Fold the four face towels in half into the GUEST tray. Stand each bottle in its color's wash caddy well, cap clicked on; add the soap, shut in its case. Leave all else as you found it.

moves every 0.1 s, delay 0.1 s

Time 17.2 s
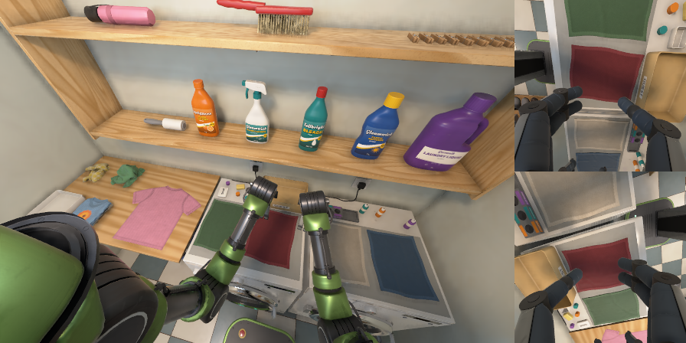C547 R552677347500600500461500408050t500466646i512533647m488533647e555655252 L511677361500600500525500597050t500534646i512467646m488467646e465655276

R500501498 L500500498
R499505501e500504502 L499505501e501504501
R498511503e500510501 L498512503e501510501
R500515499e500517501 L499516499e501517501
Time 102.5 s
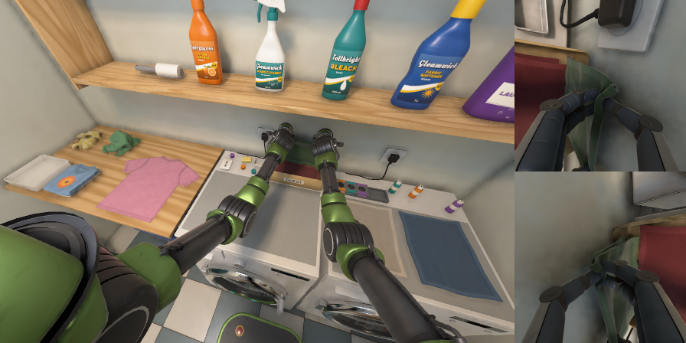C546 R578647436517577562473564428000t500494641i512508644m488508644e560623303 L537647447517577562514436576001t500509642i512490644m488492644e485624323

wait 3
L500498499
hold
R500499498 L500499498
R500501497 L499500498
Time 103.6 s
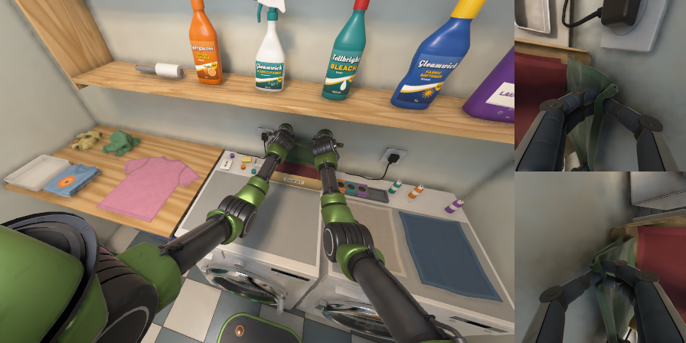C546 R578648436517578561473563427000t500494641i512508644m488508644e560623302 L537648447517578561514437577001t500509642i512490644m488492644e485624323

R499510494496500501500 L498510494496500501500
R499511494495500501500 L498511494495500502500
R498512493494500502500 L498511493494500502500
R498512493493500502500 L498512493493500502500
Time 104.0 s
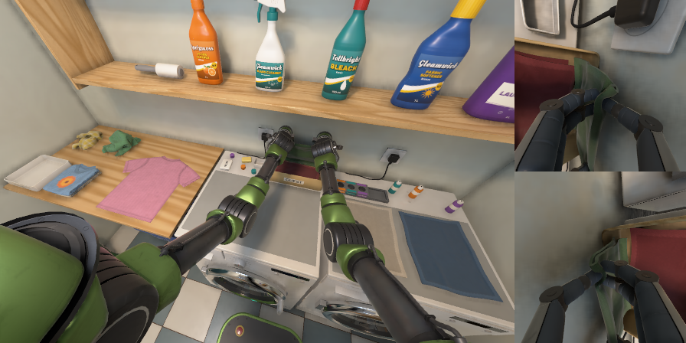C546 R577652434516581557472559424000t500494641i512508644m488508644e560623302 L536652446516581557515441580001t500509642i512490644m488492644e485624323

R498512492493500502500 L498512492493500502500
R498512491493500502500 L497512492493500502500
R498511491493500502500 L497512491493500502500
R498511490492500502500 L497511490492500502500
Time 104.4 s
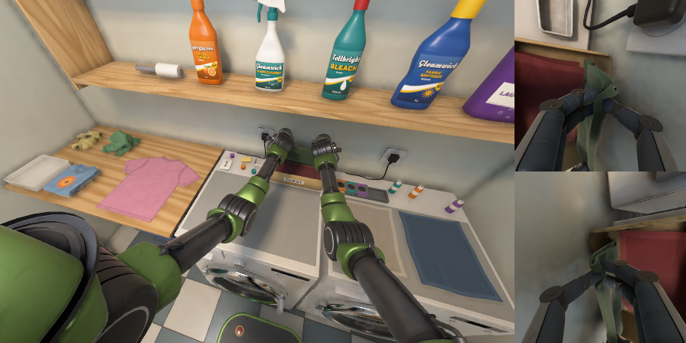C546 R577657432514586550470551419000t500494641i512508644m488508644e560622303 L536657443514586550516449584001t500509642i512490644m488492644e485623323

R498510490492500503500 L497511490492500502500
R497510489491500503500 L497510490491500503500
R497510489491500503500 L496511489491500503500
R497510488490500502500 L497510488490500503500
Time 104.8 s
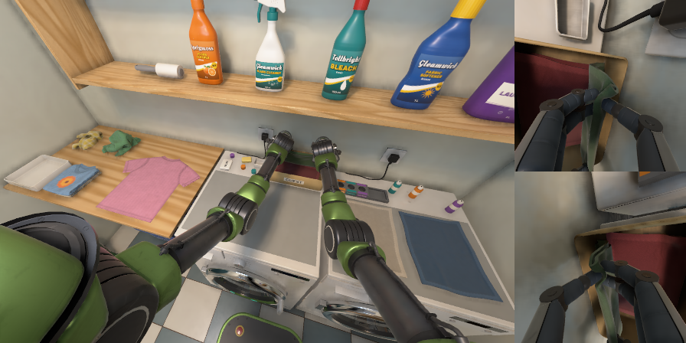C546 R576661429511591541469542415000t500494641i512508644m488508644e561621304 L535661440511591541517458589001t500508642i512490645m488491644e486622324

R497510488490500502500 L496510487490500502500
R497510487490500503500 L496509487490500502500
R497509487490500503500 L496509488491500503500
R497509488491500503500 L497509488491500503500
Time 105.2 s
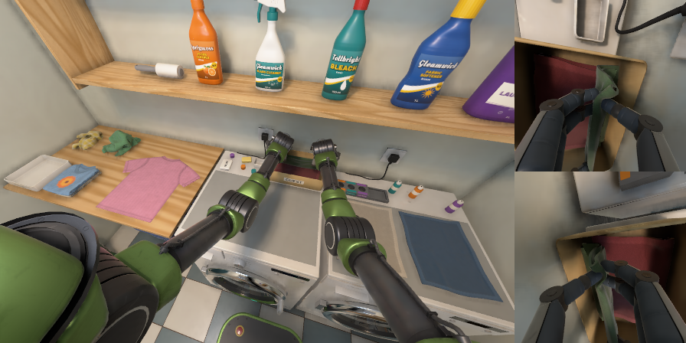C546 R575666424508596528468529410000t500494641i512509644m488508644e561619305 L533666435508596528518470594001t500508641i512490645m488491644e486620325

R497509488491500503500 L497509488490500503500
R496509488490500503500 L497509488490500503500
R497508488490500503500 L496508488490500503500
R496508488490500503500 L496508488491500502500
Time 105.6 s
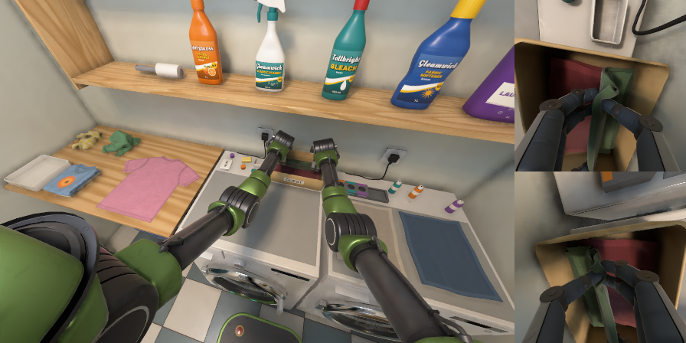C546 R574669421505598518467519408000t500494641i512509644m488508644e561617307 L533669432505598519519481596001t500508641i512489645m488491645e487618327

R497508487491500502500 L496508488491500502500
R497508488491500502500 L496507488491500502500
R497506489492500502500 L497506489492500503500
R497505490493500502500 L497506490492500502500
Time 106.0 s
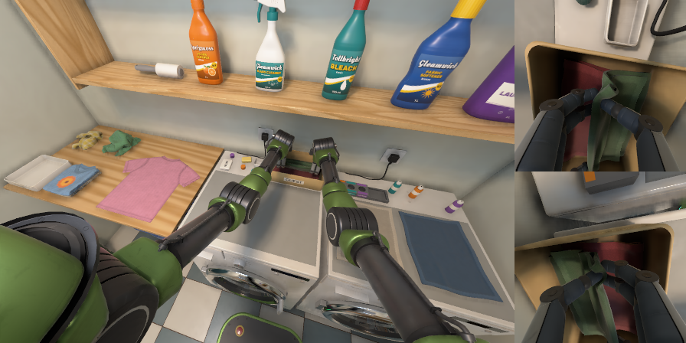C546 R573673417502600506466507406000t500494641i512509645m488508644e561612310 L531673428502600506519493598001t500508641i512489645m488491645e488614329

R498504491494500502500 L498504492494500502500
R498502493496499502500 L498502493496500501500
R499501494497500501500 L498501494497500501500
hold
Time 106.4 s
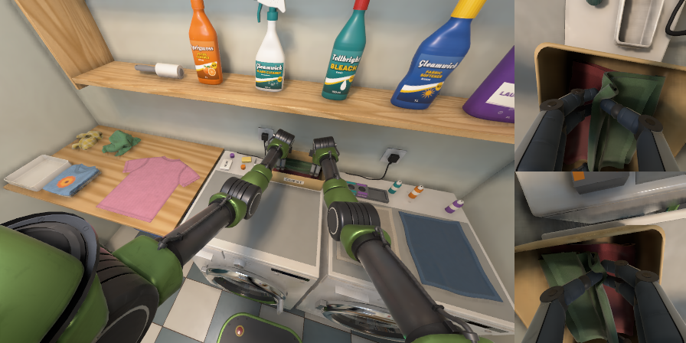C546 R572674415500600501467501406000t500494641i512509645m488508644e561610311 L531674426500600501520499598001t500508641i512489645m488491645e488612330

hold
hold
hold
R499497496 L499498496
R498496493 L498496494
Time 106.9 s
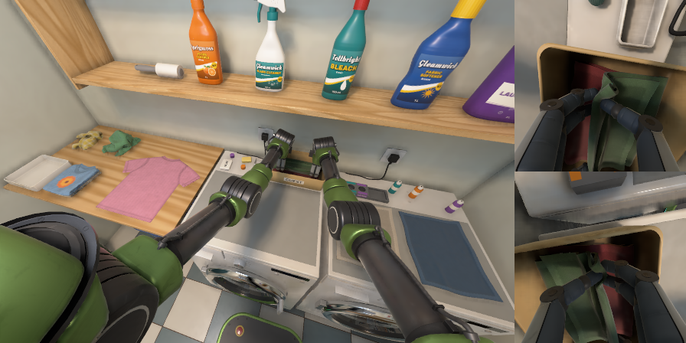C546 R572674414500600500466500406000t500494641i512509645m488508644e561610311 L531674425500600500520500598001t500508641i512489645m488491645e488611331

R498496491 L497495491
R498495490 L497494491
R498494492 L497495491
R498495493 L498495493
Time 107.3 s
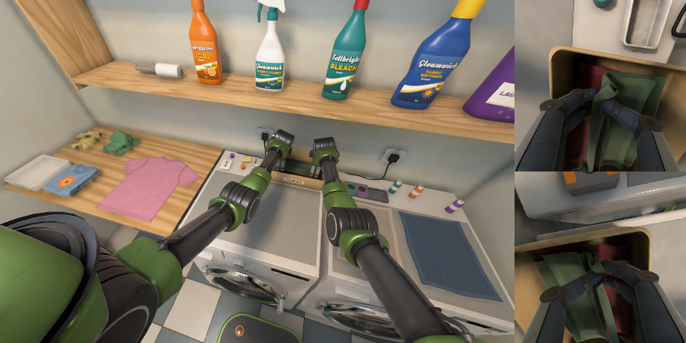C546 R571673412500600500466500406000t500494641i512509645m488508644e561615308 L530673423500600500520500598001t500508641i512489645m488491645e487616328

R499496494 L498496494
R499497495 Lt500478487i500522489
R500497497t500514492i500486493m500487493 L499497498t500485492i500515493m500513493
R500496499t500497500i500501499m500501499 L500497499t500501501i500501499m500499499
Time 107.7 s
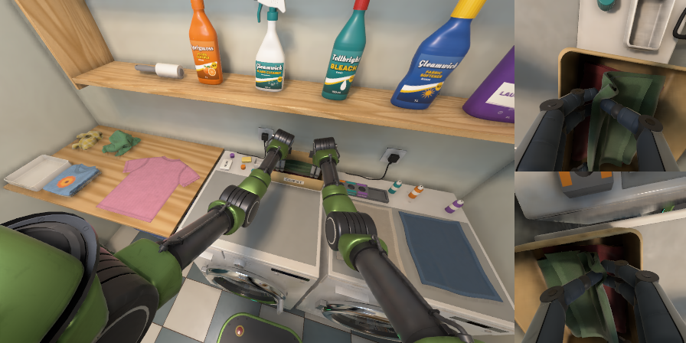C546 R571672411500600500466500406000t500494641i512509645m488508644e561617307 L530672422500600500520500598001t500508641i512489645m488491645e487617327

R500496500t500485504i500511502m500512502 L500496499t500513504i500491501m500489501
R500496500t500483505i500513502m500513503 L500495500t500515505i500490502m500488502
R500495499t500482505i500513502m500513503 L500495500t500516504i500489501m500488502
R500494499t500492502i500506501m500506501 L500495500t500508502i500494501m500494501
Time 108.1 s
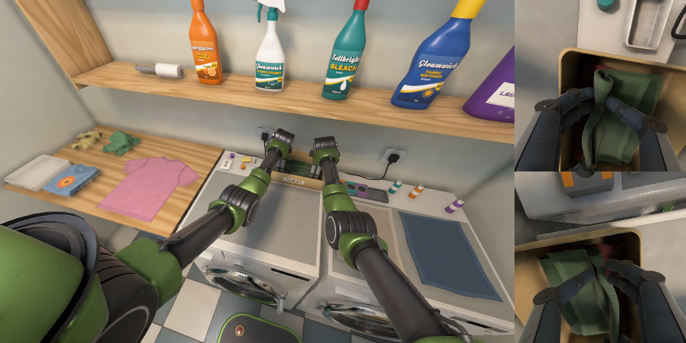C546 R571671411500600500466500406020t500481645i512518646m488518646e561616307 L530671422500600500520500598020t500519645i512482646m488482646e487617327

R500494499i500503500m500504500 L500494499m500497500
R500493500t500498499i500503500m500503499 L500493499t500502500i500497500m500497500
R500492499 L500491499
R500490499t500497500i500503500m500503500 L499490499t500503499i500496500m500497500
